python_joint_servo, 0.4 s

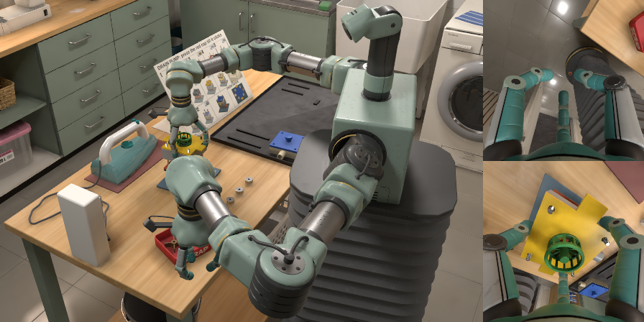R joints 89 27 -93 76 -123 104 -64, 589 -159 137, 0 0 -100, -16 -99 0, 108, tips 0 -56 147, 58 33 147, -55 31 147. L joints 117 82 -105 127 -121 119 -40, 336 403 225, 0 0 -100, 71 -70 0, 37, tips 0 27 146, 23 -13 146, -23 -13 146. Torso joints 432. Base. Camera 14 1153 1060, 23 -79 -57, -96 -28 0
right.servo_j([1.558, 0.463, -1.617, 1.329, -2.146, 1.824, -1.114])
right.gripper.move(0.108)
right.move_thumb(0.000, -0.056, 0.147)
right.move_index(0.058, 0.033, 0.147)
right.move_middle(-0.055, 0.031, 0.147)
left.servo_j([2.037, 1.431, -1.836, 2.213, -2.114, 2.085, -0.701])
left.gripper.move(0.037)
left.move_thumb(0.000, 0.027, 0.146)
left.move_index(0.023, -0.013, 0.146)
left.move_middle(-0.023, -0.013, 0.146)
torso.move(0.432)
base.move(0.000, 0.000, 0.000)

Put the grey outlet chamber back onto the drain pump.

right.servo_j([1.549, 0.464, -1.618, 1.330, -2.149, 1.814, -1.109])
right.gripper.move(0.093)
right.move_thumb(0.000, -0.031, 0.144)
right.move_index(0.005, 0.013, 0.138)
right.move_middle(-0.004, 0.011, 0.136)
left.move_thumb(0.000, 0.026, 0.146)
